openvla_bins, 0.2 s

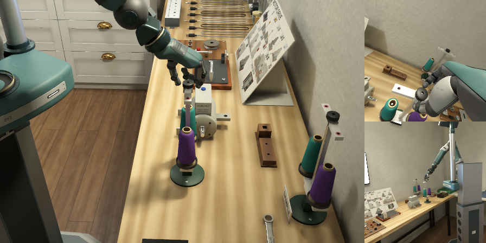R 15 -98 1010, 6 64 77, 96 16 -21, 22, tips 15 21 124, 16 73 125, 7 43 69. Base. Camera 848, 0 -80 -60

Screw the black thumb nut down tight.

128 120 122 123 128 117 59 128 128 128 128 128 128 128 128 128 128 128 128
